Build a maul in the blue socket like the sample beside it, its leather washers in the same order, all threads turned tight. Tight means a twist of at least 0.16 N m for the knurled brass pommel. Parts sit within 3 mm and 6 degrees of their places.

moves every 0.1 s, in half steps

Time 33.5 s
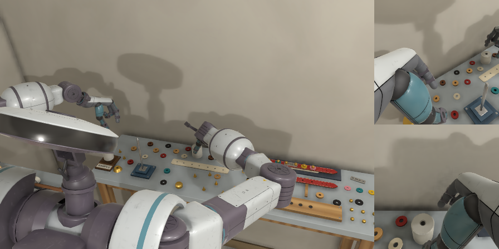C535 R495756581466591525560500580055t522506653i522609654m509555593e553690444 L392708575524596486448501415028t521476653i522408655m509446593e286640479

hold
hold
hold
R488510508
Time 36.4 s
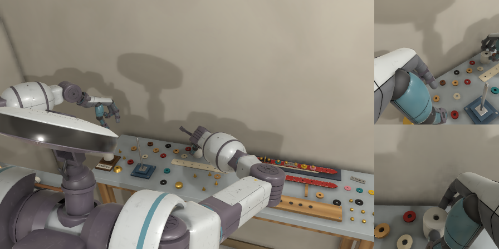C535 R489765584467591525560500580028t523523637i525589635m509554590e546694449 L392708575524596486448501415028t521476653i522408655m509446593e286639479

Rt501511496i501490497m500500496
Rm500500496
Rm500500496
Rm500500496
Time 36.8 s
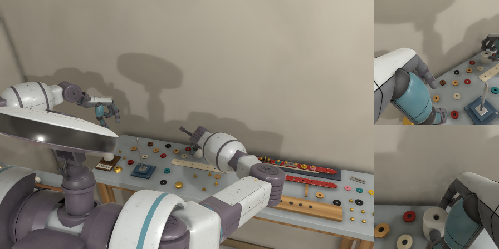C535 R489765584467591525560500580027t523524635i525589635m509554586e546695449 L392708575524596486448501415028t521476653i522408655m509446593e286639479

R500494500
R499476498m500500496
R496454498
R483434492500496500500m500501497e514468500
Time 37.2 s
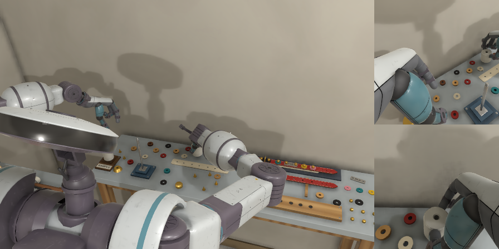C535 R489761584467591525560500580027t523524635i525589635m509554581e547693448 L392708575524596486448501415028t521476653i522408655m509446593e286639479

R469422485500492500500e517462501
R446422475500490500500e514464503
R426434467498488501500e506474506
R417440463498486501500e501476509
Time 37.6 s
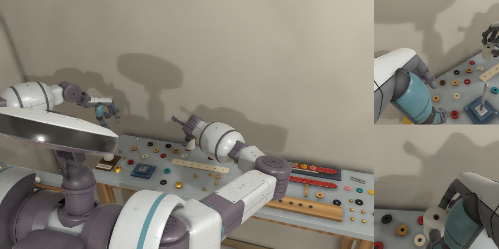C535 R478745579465591523554500584027t523524635i525589635m509555580e549686449 L392708575524596486448501415028t521476653i522408655m509446593e286639479

R417440463500486500500e499476510
R417438463500486500500e496476512
R417440463498486501500e493476514
R418438465498486501500e489474516
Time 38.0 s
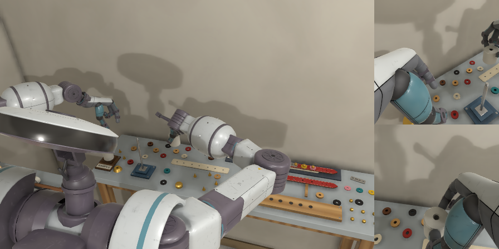C535 R461733571463591520546499589027t523524635i525589635m509555580e549681451 L392708575524596486448501415028t521476653i522408655m509446593e286639479

R417440463498486501500e487474520
R417440463500486500500e485474521
R417442463500486500500e482474524 L500500500
R421440465498486501500
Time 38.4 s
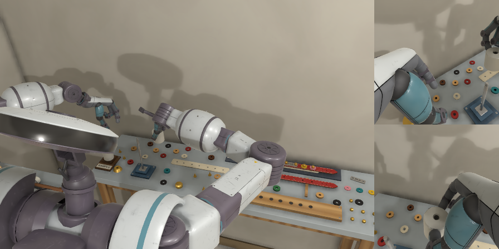C535 R443720563461591516537499593027t523524635i525589635m509555580e545676456 L392708575524596486448501415028t521476653i522408655m509446593e286640479

R427444468498486501500
R442456473498488501500
R458470479500492500500
R479484490
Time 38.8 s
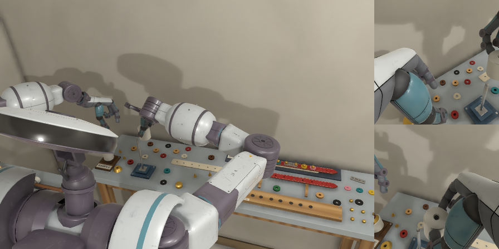C535 R431711557460591512529500596027t523524635i525589635m509555580e541672459 L392708575524596486448501415028t521476653i522408655m509446593e286640479

R493494497
hold
hold
R483502506e488496508
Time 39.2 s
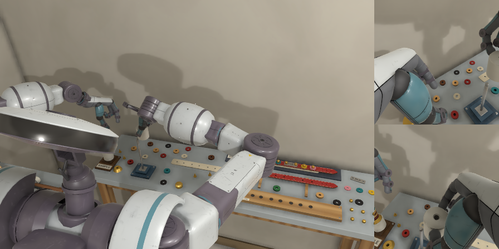C535 R430710556460591512529500596027t523524635i525589635m509555580e541672460 L392708575524596486448501415028t521476653i522408655m509446593e286640479

R466504510501500502500e475500516
R461506513502500503500e473506517
R469512511
R483508506t502510497m500501499
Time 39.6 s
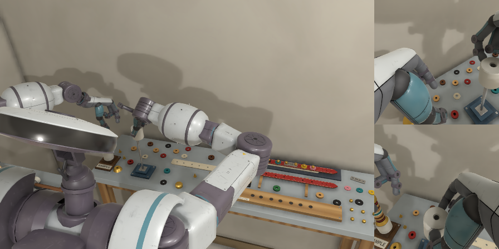C535 R423712558458590513529500596027t523524635i525589635m509555580e536673463 L392708575524596486448500415028t521476653i522408655m509446593e286639479

R492506503501500502500
R497512499
R499518498
R500524500
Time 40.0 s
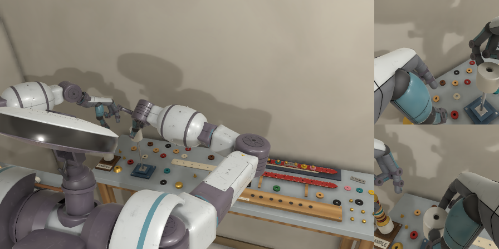C535 R422714559458590513529500596028t524524635i525589635m509556579e535675463 L392708575524596486448501415028t521476653i522408655m509446593e286639479

R500532500
R500546500e500522496
R500562500e498528494
R502582499e496542491
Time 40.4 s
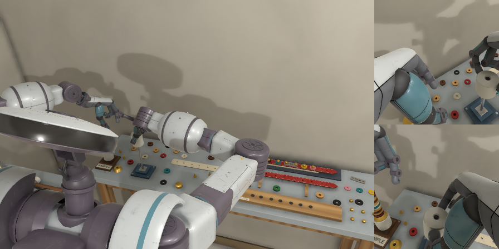C535 R422724559458590513529500596028t524524635i525589635m509556579e535680462 L392708575524596486448501415028t521476653i522408655m509446593e286639479

R500596500e492552488
R501604502e491554487
R500604500e490554488
R502596499e490552488
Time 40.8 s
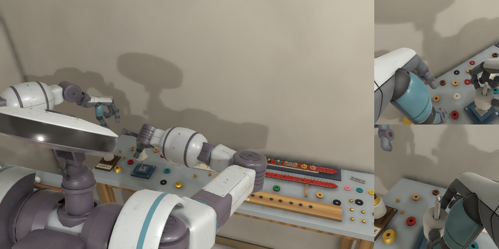C535 R422745559458590513529500596028t524524635i525589635m509556579e533691460 L392708575524596486448501415028t521476653i522408655m509446593e286639479

R502586499e488546489
R501562502e490532492
R500542500e492522495
R501522497
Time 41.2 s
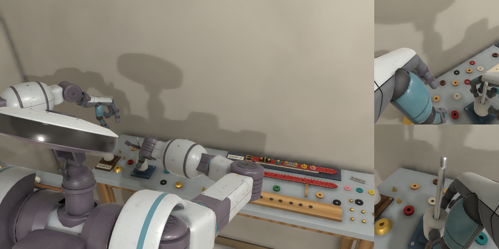C535 R422759559458590513529500596028t524524635i525589635m509556579e531698458 L392708575524596486448501415028t521476653i522408655m509446593e286639479

hold
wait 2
R501502502t500505499i500495499
Rt499500500i500499500
R501500502t500499500i500501500
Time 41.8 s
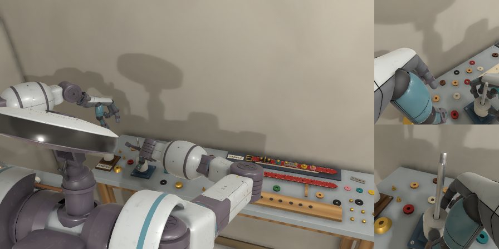C535 R422760559458590513529499596029t525524635i525589634m509556579e531699458 L392708575524596486448501415028t521476653i522408655m509446593e286639479

R503496501
R508486497t500499500i500501500
R516472495t500499500
R522458493t499495506i498505506m500500501
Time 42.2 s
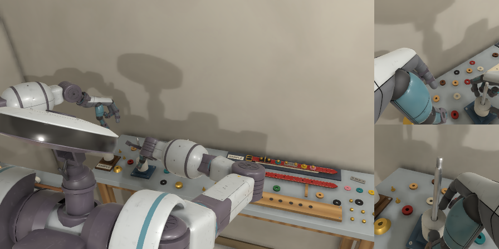C535 R424757558458590513529499596031t525522635i525591634m509556579e533698457 L392708575524596486448501415028t521476653i522408655m509446593e286640479

R523458492t495492512i497508512m500499506e523472495
R516472495t496491514i497510516m500500507
Rt498493512i498509513m500500507
Rt502496506m500500507
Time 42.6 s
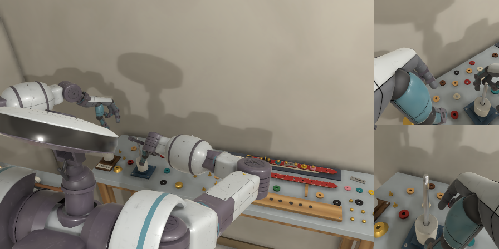C535 R427751557458590513529499596047t521512650i521603652m509556586e536694456 L392708574524596486448501415028t521476653i522408655m509446593e286639479

Rt502498503i500503503m500499506
Rt502500501m500499505
Rt501499500
R493490500t499504496i500494494 L504500509
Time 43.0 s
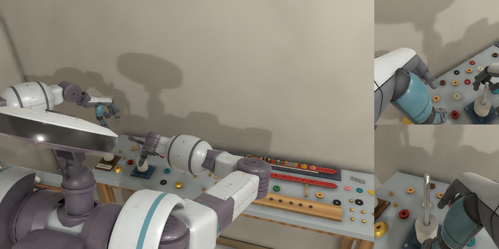C535 R427751557458590513529500596050t523510653i521606655m509554592e536694456 L392708575524596486448501415028t521476653i522408655m509446593e286639479

R481474503t499508489i501491488 L511500528
R467454507499500498500t501512482i503490484 L519500552
R454436510498500497500t501509489i501496496e469462537 L525502572
R444420512498500497500t500506499i502493495m500500498e462452544 L524502575
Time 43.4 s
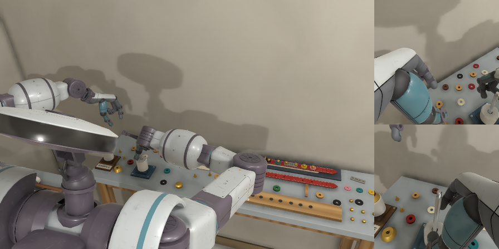C535 R420742558459590513529500596031t524523638i523595641m509554593e532690461 L395708584524596485448500415028t521476653i522408655m509446593e293640485

R439412513t500501496i501498494m500500501e454448544 L521500562
R437414512498500497500m500500501e451450541 L514498541
R435418511498498497500t501499495i500502497e446452542
R433448507496498498500t500499498e445470536 L498502501501498502500
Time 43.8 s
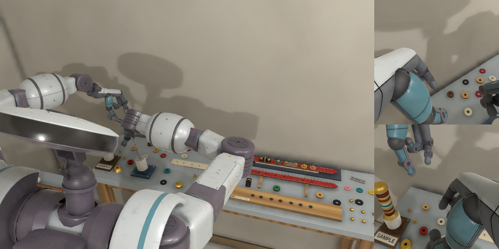C535 R408724561460591511529501596029t524524634i524592635m509554593e522679469 L399708594524596485448500415028t521476653i522408655m509446593e301640491

R443490511e446488527
R454532510498500497500t500500499
R469572508498500497500
R477598505e468548502
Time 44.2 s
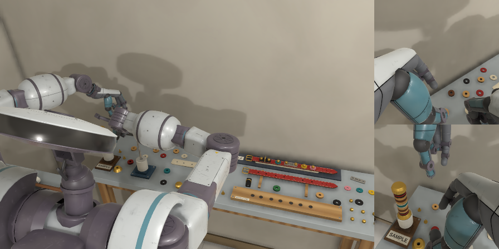C535 R398729562462592509528502596029t524524633i524593635m509554593e512681473 L398708593524596485448500414028t521476653i522408655m509446593e301640491

R482608505499500498500e472550497 L503498501
R482608505e469550496
R481608503499500498500e467552493
R482602502498500497500e467550493
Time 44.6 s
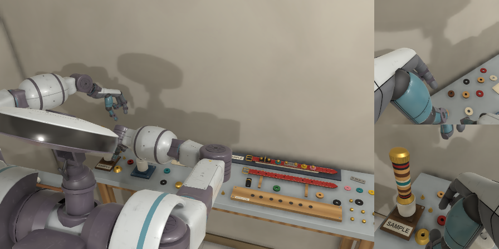C535 R394752563464593508528503596029t524524633i524593635m509555593e505691472 L398708594524596486448500414028t521476653i522408655m509446593e301640491

R483590504e468544494
R488576503e472536494
R489560502
R495538503502500499500
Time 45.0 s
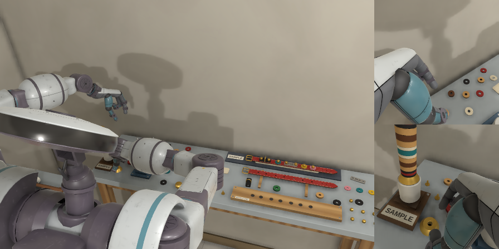C535 R391768564465593507528504596029t524524633i524593635m509555593e499699471 L398708594524596486448500414028t521476653i522408655m509446593e301640491

R497520499
hold
hold
hold
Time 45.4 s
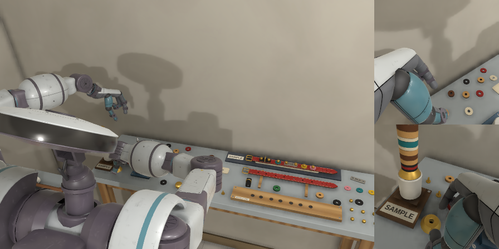C535 R390771564465593507528503596029t524524633i524593635m509554593e498701471 L398708594524596486448500414028t521476653i522408655m509446593e301640491

R492510503500498500500
R483520506500496500500
R482526505500496500500
R488526503
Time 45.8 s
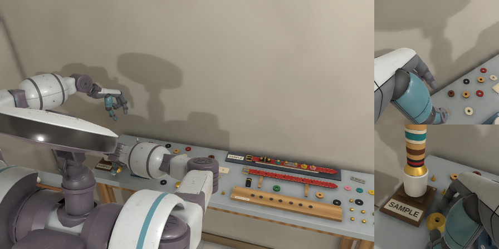C535 R387775564465593506526503597029t524524633i524593635m509554593e495702471 L398708594524596486448500414028t521476653i522408655m509446593e301640491

R496524500500498500500
R500520500e496504500
R500522500
R499524498
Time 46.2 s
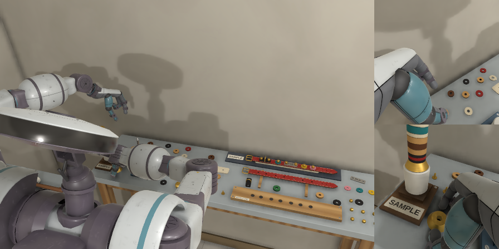C535 R387776565465593507525502597029t524524633i525592633m509554593e494703471 L398707593524596486448500414028t521476653i522408655m509446593e301640491

Ri499501502
hold
Ri499500503
Rt499500501
Rt499501501i499499503
Rt499504501i500496502
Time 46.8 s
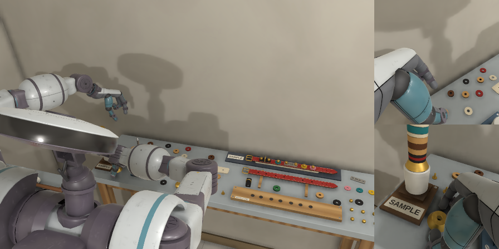C535 R387776565465593507525502597028t524524633i525592633m509554593e494703471 L398708593524596486448500414028t521476653i522408655m509446593e301640491

Rt499505501
hold
Rt500504501i500496502
hold
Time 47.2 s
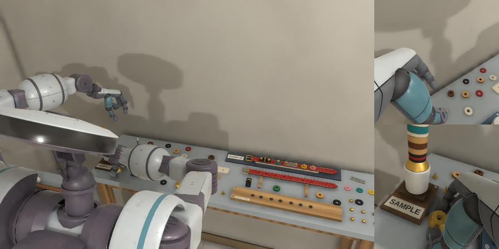C535 R387776564465593507525502597023t525527633i525588634m509554593e494703471 L398707593524596486448500414028t521476653i522408655m509446593e301640491

Ri500500502
Rt499500500i500500501m500500499
Rt500502500i500498501m500500496
Rt499502500
R500522500t499503500i500498501m500500496
Rm500500496
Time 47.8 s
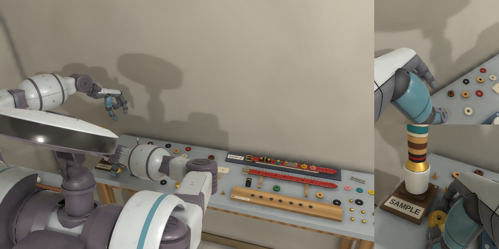C535 R387776564465593507525502597023t525528633i526588633m509555589e494703471 L398707593524596486448500414028t521476653i522408655m509446593e301640491

hold
Rm500500496
hold
Rt499503499i500496500m500500496
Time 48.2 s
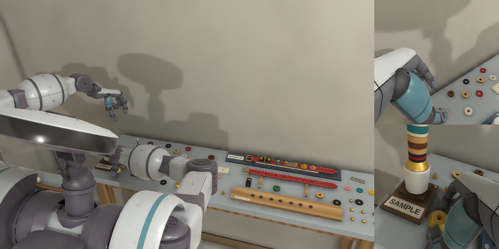C535 R387776564465593507525502597023t525528633i526588633m509555584e494703471 L398707593524596486448500414028t521476653i522408655m509446593e301640491

Rt500508499i501492499
Rt500512497i501488497
R500518500m500501498
R500514500m500501498
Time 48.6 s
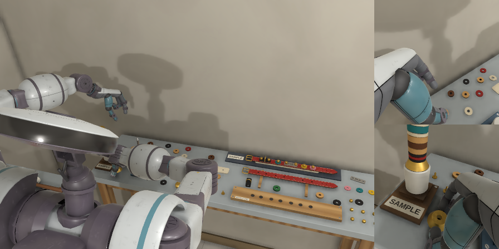C535 R387776564465593507525503597023t525528633i525588633m509555581e494703471 L398707593524596486448500414028t521476653i522408655m509446593e301640491

R500510500m500501498
R500508500
R500504500
R500502500
R500498500
